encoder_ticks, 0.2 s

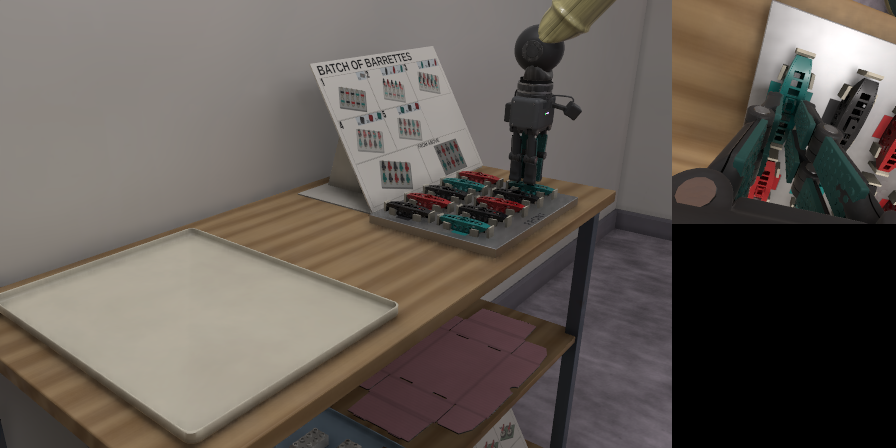R joints 159 52 -23 108 -56 -40 7, 540 -661 60, 1 0 -100, 10 99 0, 15. Torso joints 597. Base. Camera 157 535 411, 53 -77 -35, -82 -57 -1
3862,2636,1787,3280,1408,1594,2131,15,597,0,0,2048

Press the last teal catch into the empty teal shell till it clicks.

3864,2636,1788,3280,1408,1592,2131,15,597,0,0,2048
